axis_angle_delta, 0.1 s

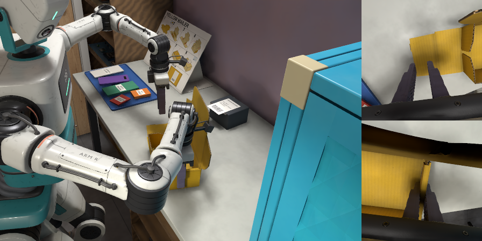R 449 -109 26, 0 -1 -100, 0 -100 1, 9. L 439 224 96, 3 1 -100, -1 -100 -1, 26. Base. Camera 285 -853 780, 17 81 -56, 98 -19 2

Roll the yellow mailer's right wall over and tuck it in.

right position: -0.1 0.1 -0.6; rotation: 0.51 0.01 -0.86 0.1; gripper: 0.0
left position: 0.2 1.0 -0.2; rotation: 0.20 0.91 0.38 1.9
